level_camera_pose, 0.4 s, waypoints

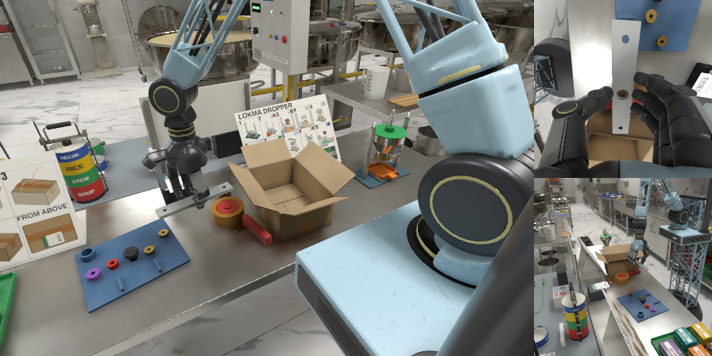R -205 470 623, -1 100 1, -57 -1 82, 30, tips 0 -28 176, 30 25 178, 0 25 178, -30 25 178. Camera 1470, -1 56 83, 100 3 0
R449618406499600501443499582030t500500500i500500500m500500500r500500500

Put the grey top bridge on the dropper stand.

R476605428500600501445499583015t500522492i500490497m500489497r500490497
